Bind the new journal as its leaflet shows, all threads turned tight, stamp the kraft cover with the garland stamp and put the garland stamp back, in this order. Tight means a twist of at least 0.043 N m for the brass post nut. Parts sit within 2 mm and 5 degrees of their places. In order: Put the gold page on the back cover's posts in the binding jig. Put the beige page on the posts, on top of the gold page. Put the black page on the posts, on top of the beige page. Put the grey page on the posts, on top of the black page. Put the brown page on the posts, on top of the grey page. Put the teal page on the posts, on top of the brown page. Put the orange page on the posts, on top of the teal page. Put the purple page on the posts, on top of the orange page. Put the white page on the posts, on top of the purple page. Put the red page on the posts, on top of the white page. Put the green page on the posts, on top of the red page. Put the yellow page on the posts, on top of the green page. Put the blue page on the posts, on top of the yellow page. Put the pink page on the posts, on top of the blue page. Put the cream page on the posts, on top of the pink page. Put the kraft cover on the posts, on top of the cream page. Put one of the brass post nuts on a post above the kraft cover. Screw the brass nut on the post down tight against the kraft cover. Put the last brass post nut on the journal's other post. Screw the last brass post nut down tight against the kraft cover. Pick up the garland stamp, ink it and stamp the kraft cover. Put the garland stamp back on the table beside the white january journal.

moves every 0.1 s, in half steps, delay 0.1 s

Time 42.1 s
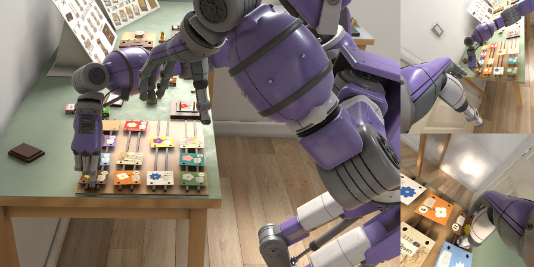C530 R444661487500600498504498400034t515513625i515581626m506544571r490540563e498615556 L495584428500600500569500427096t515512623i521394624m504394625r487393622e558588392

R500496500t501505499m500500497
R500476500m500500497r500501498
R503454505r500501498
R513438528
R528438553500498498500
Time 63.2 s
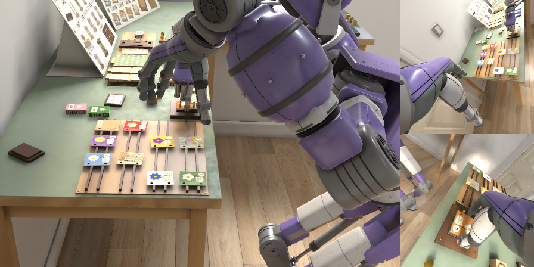C530 R495659582500600498497498400034t515513624i515582626m506544568r490541560e557605640 L495584428500600500569500427096t515512623i521394624m504394625r487393622e558588392

Rt500498500i500502500
Rt500497500i500502500
Rt500497500i500503500
Ri500501500
hold
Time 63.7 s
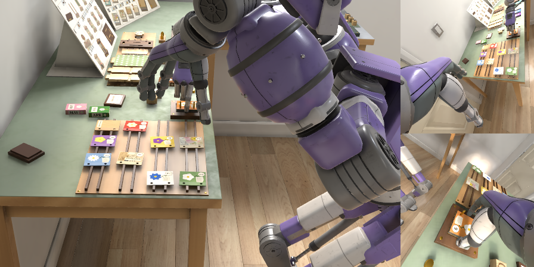C530 R495659582500600498497498400039t515510624i515585626m506544568r490541560e557605640 L495584428500600500569500427096t515512623i521394624m504394625r487393622e558588392

R498480499
R495446495
R480436478t500499500m500500502r500499502
R452454450500498500500m500500504r500499504
R430482429500496500500m500500505r500499505e403540461
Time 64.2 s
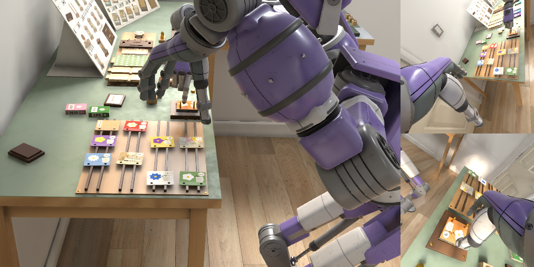C530 R490649577500600498497498400040t515509624i515585626m506543570r490540562e551607638 L495584428500600500569500427096t515512623i521394624m504394625r487393622e558588392

R420496419500496500500m500500504e394536449
R419500417r500500502
R422504419500498500500
R422504419500496502500
R419504417500496502500
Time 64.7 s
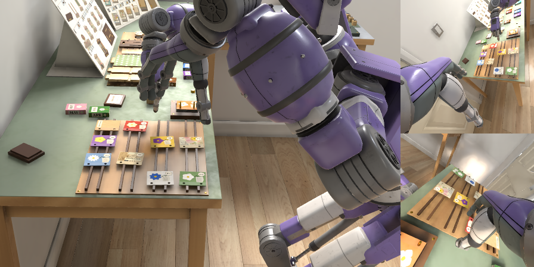C530 R470649556501600498501498400040t515509624i515585626m506543574r490540566e525615622 L495584428500600500569500427096t515512623i521394624m504394625r487393622e558588392

R422502419
R421502417500498502500
R422504421500496502500
R423508423e440488402
R433516432e453486413
